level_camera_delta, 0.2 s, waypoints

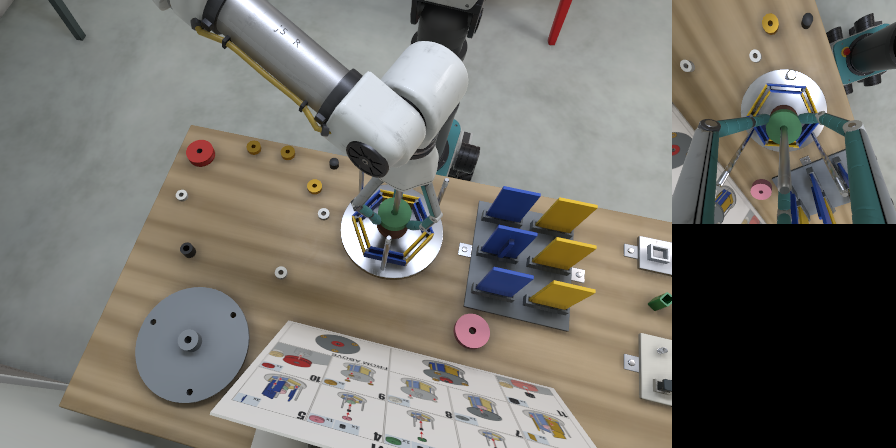R 77 661 316, 0 100 0, 94 0 33, 47, tips 0 -30 199, 26 15 199, -25 15 200. Camera 738, -3 91 41, 100 3 0

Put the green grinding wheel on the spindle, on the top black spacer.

R500500500500500500485t500504499i495497498m505496498
